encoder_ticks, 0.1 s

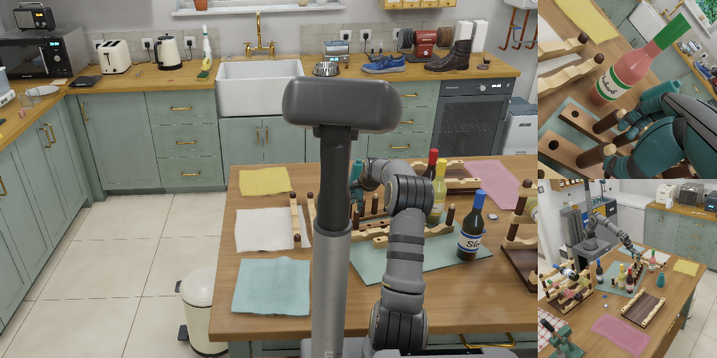R joints 17 31 16 85 -3 28 -8, 621 -22 118, 1 0 -100, 100 8 1, 32, tips 13 17 104, 20 62 106, 5 61 105. Torso joints 579. Base. Camera -539 232 908, 86 2 -51, 0 -100 -4
2241,2406,2225,3012,2014,2365,1951,32,13,17,104,20,62,106,5,61,105,579,0,0,2048

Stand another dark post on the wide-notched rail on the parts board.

2234,2418,2218,3019,2008,2350,1956,32,13,17,104,20,61,106,5,61,105,579,0,0,2048
